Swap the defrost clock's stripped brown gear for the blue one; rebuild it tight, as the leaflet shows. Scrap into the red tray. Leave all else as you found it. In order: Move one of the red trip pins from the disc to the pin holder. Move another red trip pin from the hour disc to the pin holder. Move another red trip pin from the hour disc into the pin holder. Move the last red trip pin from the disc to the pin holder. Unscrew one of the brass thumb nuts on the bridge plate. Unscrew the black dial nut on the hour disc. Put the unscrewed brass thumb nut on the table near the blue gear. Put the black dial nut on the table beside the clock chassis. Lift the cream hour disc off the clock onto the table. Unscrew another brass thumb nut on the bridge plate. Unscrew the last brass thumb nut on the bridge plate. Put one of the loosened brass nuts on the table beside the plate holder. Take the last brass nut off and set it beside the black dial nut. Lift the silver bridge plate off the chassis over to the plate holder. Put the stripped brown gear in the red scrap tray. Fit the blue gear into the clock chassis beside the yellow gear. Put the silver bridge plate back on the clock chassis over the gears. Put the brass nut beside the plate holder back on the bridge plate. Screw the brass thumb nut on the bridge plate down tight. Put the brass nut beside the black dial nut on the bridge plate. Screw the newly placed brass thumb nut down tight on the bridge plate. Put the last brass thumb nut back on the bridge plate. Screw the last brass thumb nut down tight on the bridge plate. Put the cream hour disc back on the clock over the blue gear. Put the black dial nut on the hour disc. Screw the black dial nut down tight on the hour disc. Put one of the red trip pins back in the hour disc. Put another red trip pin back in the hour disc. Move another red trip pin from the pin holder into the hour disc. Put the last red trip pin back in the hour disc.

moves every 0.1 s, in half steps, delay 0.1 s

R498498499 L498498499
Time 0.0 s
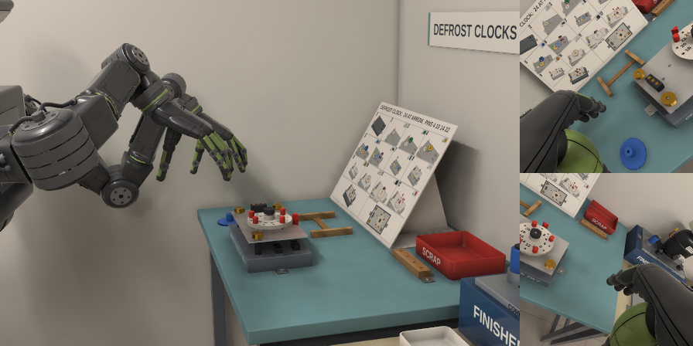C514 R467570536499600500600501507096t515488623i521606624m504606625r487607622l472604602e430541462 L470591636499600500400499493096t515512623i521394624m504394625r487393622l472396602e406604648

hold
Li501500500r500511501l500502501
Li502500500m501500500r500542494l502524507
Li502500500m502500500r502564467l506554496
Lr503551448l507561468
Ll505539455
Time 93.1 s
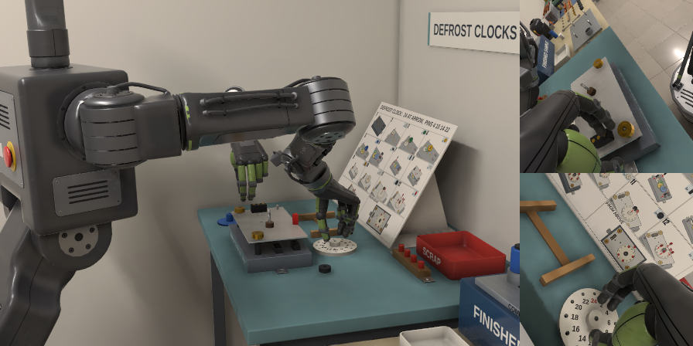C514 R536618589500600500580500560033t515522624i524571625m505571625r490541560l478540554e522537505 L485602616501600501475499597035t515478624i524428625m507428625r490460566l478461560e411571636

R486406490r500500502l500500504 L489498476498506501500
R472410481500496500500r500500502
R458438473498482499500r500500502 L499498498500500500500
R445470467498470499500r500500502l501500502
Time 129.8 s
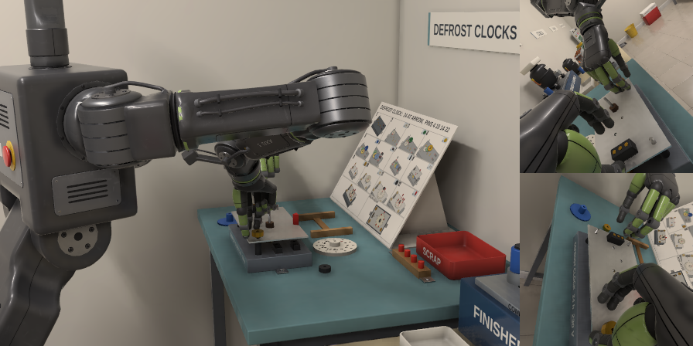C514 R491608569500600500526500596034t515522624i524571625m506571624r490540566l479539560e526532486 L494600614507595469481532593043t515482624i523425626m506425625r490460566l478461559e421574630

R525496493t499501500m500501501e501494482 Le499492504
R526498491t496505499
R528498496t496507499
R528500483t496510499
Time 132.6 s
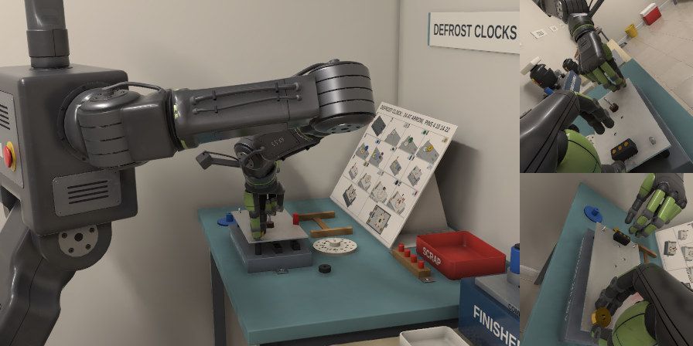C514 R494608565500600500501500600017t515529624i524562625m506561625r490541557l479541552e525527479 L494600614507595469481532593043t515482624i523425626m506425625r490460566l478461559e420573631

R499492498500472500500
R499488498500482500500r500502499l500501499
R499484498500490500500i498491497
R501480498
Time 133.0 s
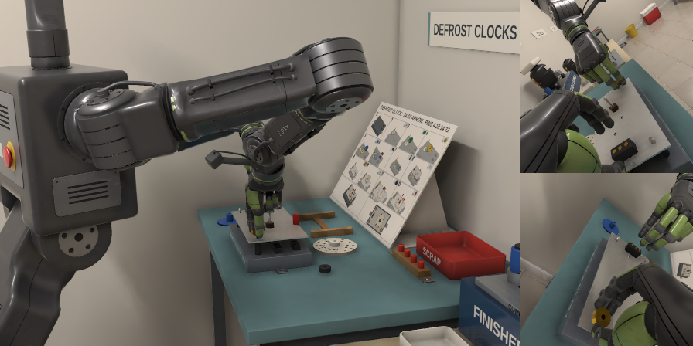C514 R494607565499600500486500599017t515529624i525561626m506561625r490542556l478542551e524521480 L494600614507595469481532593043t515482624i523425626m506425625r490460566l478461559e420574631

R502482492500502500500
R506486487500508500500
R518492474500518500500
R531496459500526500500
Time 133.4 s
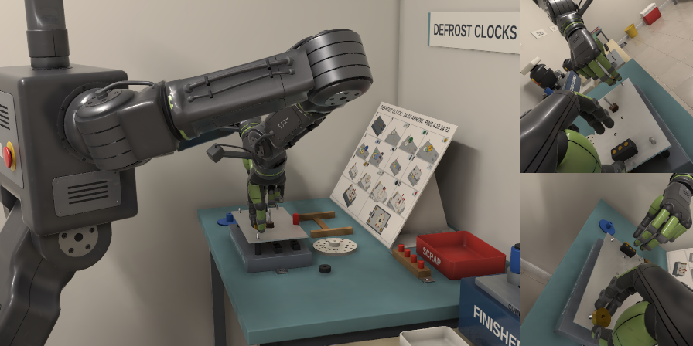C514 R497603563500600500492500600017t514529624i524561625m506561625r490543556l478542551e524519475 L494600615507595469481532593043t515482624i523425626m506425625r490460566l478461559e420574631

R538498449500532500500
R539500447500534500500
R538502449500534500500
R535506454500534500500
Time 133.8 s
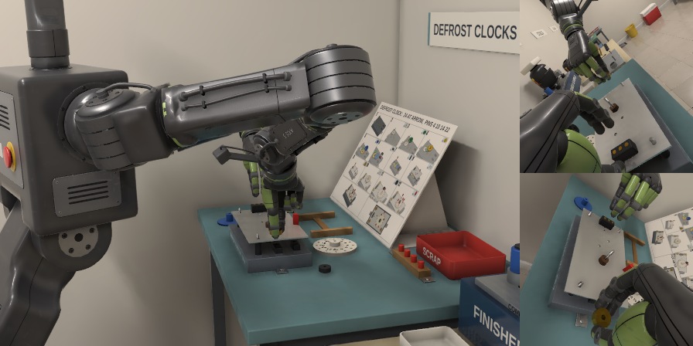C514 R505604553499600500514500599017t514529624i524561625m506561625r490543556l478542551e523523464 L494600614507595469481532593043t515482624i523425626m506425625r490460566l478461559e420574631

R528514463500528500500e492538456
R523526471500520500500
R514542481500512500500
R507554490
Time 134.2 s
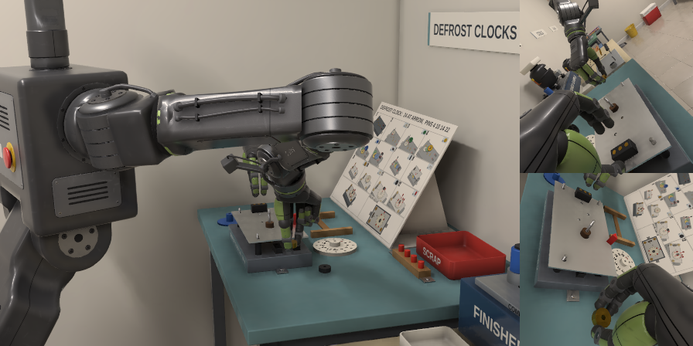C514 R511608545499600501532500595017t514529624i524561625m506561625r490543556l478542551e521530454 L494600614507595469480532593043t515482624i523425626m506425625r490460566l478461559e420574631

R502560494
R501558498e502550507 Le502498499
R498548501
R498534499
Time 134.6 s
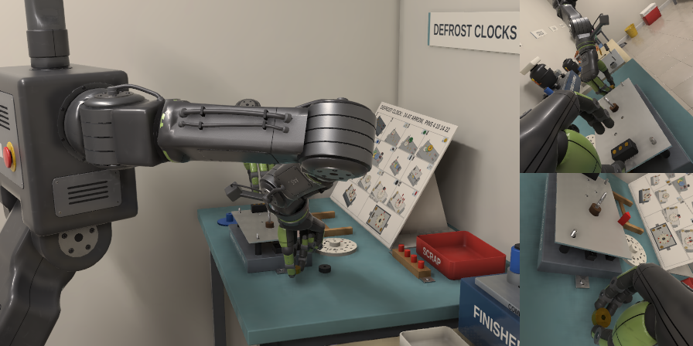C514 R512623544499600500533500594017t514529624i524561625m506561625r490543556l478542551e522541454 L494600614507595469480532593043t515482624i523425626m506425625r490460566l478461559e420573631

R498516499
hold
Rt503516495
hold
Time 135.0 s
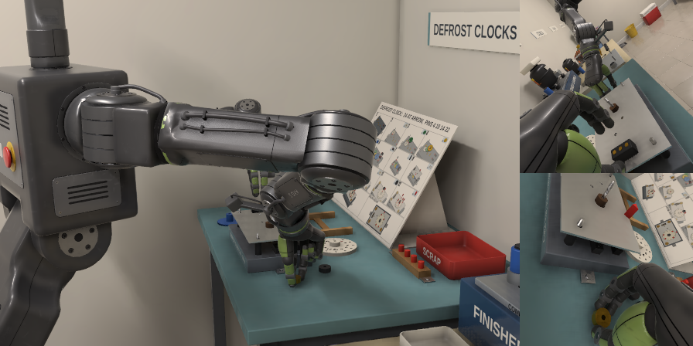C514 R512625544499600500533500594017t514529624i524561625m506561625r490543556l478542551e522543455 L494600614507595469481532593043t515482624i523425626m506425625r490460566l478461559e420573631

L498500499
L498508499
L498518499
L498530499
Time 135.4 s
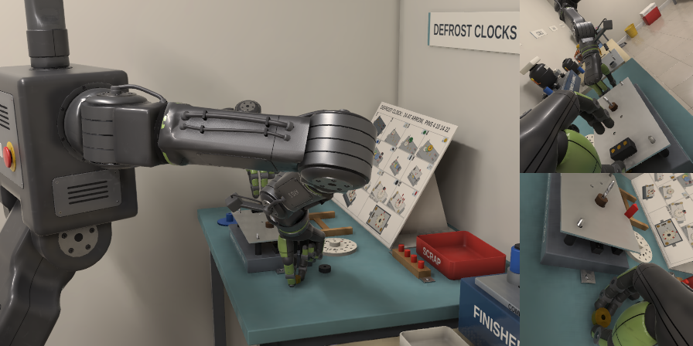C514 R512625544499600500533500594017t515529624i524561625m506561625r490543556l478542551e522543455 L494601614507595469481532593043t515482624i523425626m506425625r490460566l478461559e420574631

L498536499502498501500
L499532498
L499524498
R498500499 L498514499
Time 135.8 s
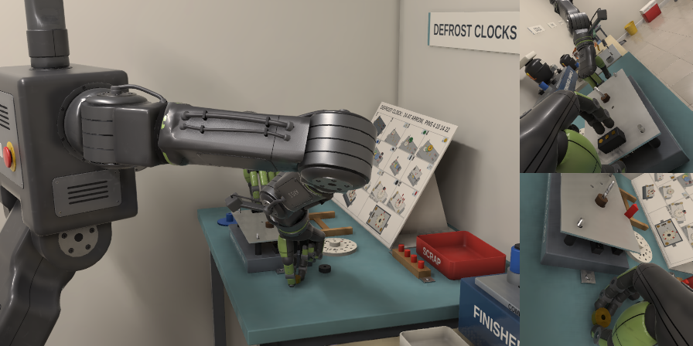C514 R512625544499600500533500594017t515529624i524561625m506561625r490543556l478542551e522543455 L494609614507595470480531593043t515482624i523425626m506425625r490460566l478461559e420577629

hold
hold
Lt500496501i500506500m500504501
hold
Lt500496500i500506500m500505500
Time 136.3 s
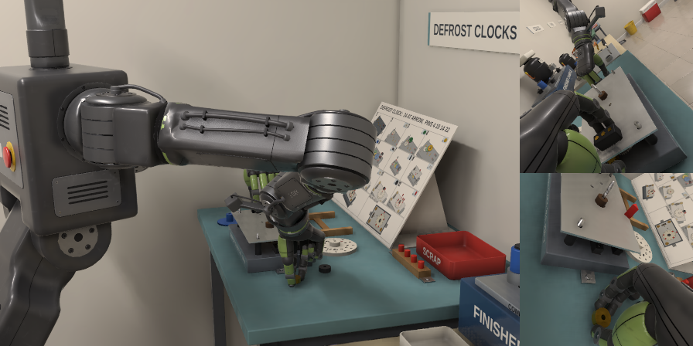C514 R512625544499600500533500594017t515529624i524561625m506561625r490543556l478542551e522543455 L494610614507595470480531593039t515481624i523428626m506427625r490460566l478461559e420577629

Lt500495500i500506500m500506500
Lt500494500i500503500m500506500
Li500500499m500505500
Lt500495499i500504499m500503499
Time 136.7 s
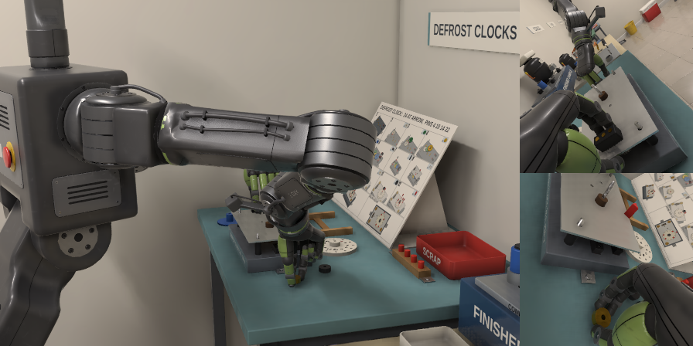C514 R512625544499600500533500594017t515529624i524561625m506561625r490543556l478542551e522543455 L494610614507595470480531593029t515476625i524432626m506433626r490460566l478461559e420577629

Lt501484496i499510498m500507497r500500498l501499499
Lt502474491i498515496m500512494r500500497l501499497
Lt502472490i498516495m500514494
Lt503471490i498517495m499515494r500500497l501500498
Lr500500497l500500498
Ll500500498
